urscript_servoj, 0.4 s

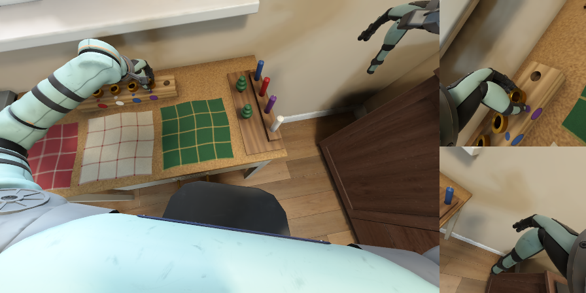R joints 136 90 -122 122 -121 60 -132, 519 -280 984, 0 0 -100, 100 0 0, 81, tips 13 -10 103, 18 89 104, 3 90 105. L joints 31 66 -22 118 66 -87 76, 517 314 818, 0 0 -100, -100 -8 0, 30, tips 13 -16 105, 18 -59 106, 3 -59 105. Torso joints 173. Base. Head 7 59. Camera 166 9 1259, 31 6 -95, 12 -99 -3
servoj([2.3764, 1.5751, -2.1323, 2.1311, -2.1114, 1.0544, -2.3040]) # right
rq_move(0) # right
set_thumb([0.013, -0.010, 0.103]) # right
set_index([0.018, 0.089, 0.104]) # right
set_middle([0.003, 0.090, 0.105]) # right
servoj([0.5478, 1.1533, -0.3791, 2.0650, 1.1564, -1.5262, 1.3299]) # left
rq_move(159) # left
set_thumb([0.013, -0.016, 0.105]) # left
set_index([0.018, -0.059, 0.106]) # left
set_middle([0.003, -0.059, 0.105]) # left
set_torso([0.173])
set_base([0.000, 0.000, 0.0000])
set_head([0.1269, 1.0326])

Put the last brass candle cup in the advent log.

servoj([0.5474, 1.1526, -0.3798, 2.0645, 1.1551, -1.5256, 1.3296]) # left
rq_move(111) # left
set_thumb([0.013, -0.008, 0.105]) # left
set_index([0.018, -0.070, 0.106]) # left
set_middle([0.003, -0.068, 0.105]) # left
set_base([0.000, 0.000, -0.0002])
